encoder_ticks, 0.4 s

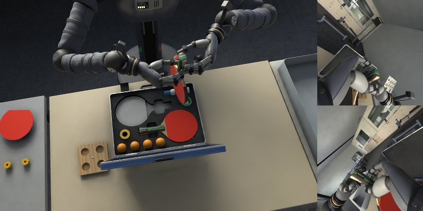R joints 66 30 -49 105 79 -34 85, 544 61 381, -21 98 -4, 98 21 -1, 23, tips 14 26 124, 23 64 125, 6 64 125, -10 42 56, -22 41 51. L joints 66 53 -43 123 53 -39 123, 539 77 420, 20 -98 -3, -98 -20 0, 46, tips 15 -16 124, 24 -77 126, 5 -77 125, -10 -41 60, -22 -40 55. Torso joints 623. Base. Camera 985 -53 1138, -39 3 -92, 13 99 -2
2799,2395,1496,3243,2952,1662,3021,23,14,26,124,23,64,125,6,64,125,-10,42,56,-22,41,51,2804,2652,1557,3453,2646,1602,3450,46,15,-16,124,24,-77,126,5,-77,125,-10,-41,60,-22,-40,55,623,0,0,2048

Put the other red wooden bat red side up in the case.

2800,2395,1496,3244,2950,1662,3023,9,18,56,113,22,51,121,5,50,119,-10,41,57,-21,41,51,2800,2664,1560,3456,2656,1608,3446,47,15,-15,124,24,-79,125,6,-77,125,-10,-41,65,-22,-40,57,623,0,0,2048
